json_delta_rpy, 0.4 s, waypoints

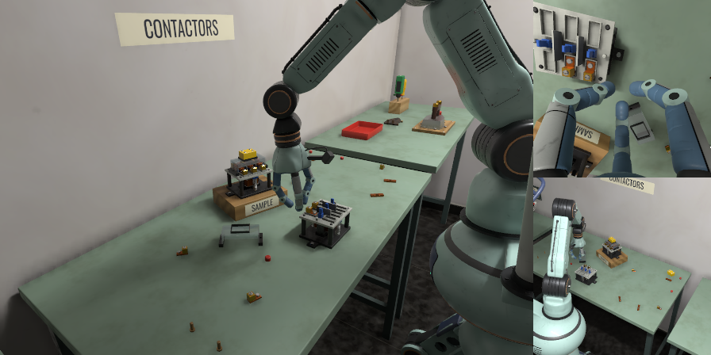R 371 181 123, -14 -4 -99, 32 94 -9, 21, tips 0 -19 146, 16 10 146, -16 9 146. Base. Camera 3 807 512, 54 -74 -41, -81 -58 -3

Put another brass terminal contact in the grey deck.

{"arm": {"position": {"x": -9.3, "y": 105.9, "z": -19.4}, "rotation": {"roll": 0.4, "pitch": -0.3, "yaw": 28.1}, "thumb": {"thumb_x": 0.0, "thumb_y": 0.2, "thumb_z": 0.0}, "index": {"index_x": 0.2, "index_y": 0.0, "index_z": 0.0}, "middle": {"middle_x": -0.3, "middle_y": 0.3, "middle_z": 0.0}}, "base": {"forward": 0.0, "left": -0.1, "turn_left": 0.0}}
